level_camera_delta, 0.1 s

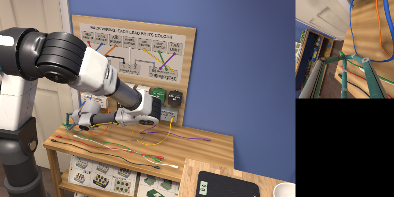R -413 823 1097, -59 67 45, 53 74 -40, 0, tips 0 -3 200, 4 4 202, -7 3 201. Base. Camera 1629, 2 50 87, 100 -4 0

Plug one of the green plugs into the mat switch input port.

R500498500500500500530t500520491i474484486m526485487 B500500500
